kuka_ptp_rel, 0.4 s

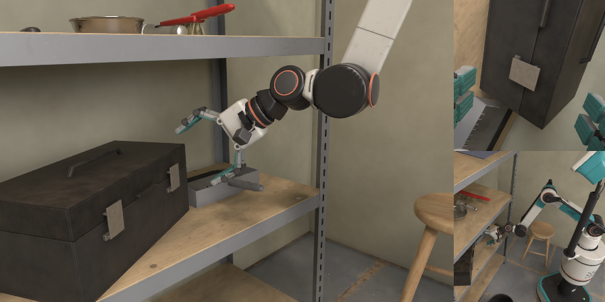R joints -57 66 158 22 38 -117, 433 722 701, 24 79 -57, 16 55 82, 120. Torso joints 27. Camera -314 624 908, 97 5 -26, 4 -100 -3

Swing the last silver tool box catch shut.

PTP_REL {A1 1.20, A2 -2.15, A3 6.05, A4 0.76, A5 1.05, A6 -1.22}
GRIP(119.6)
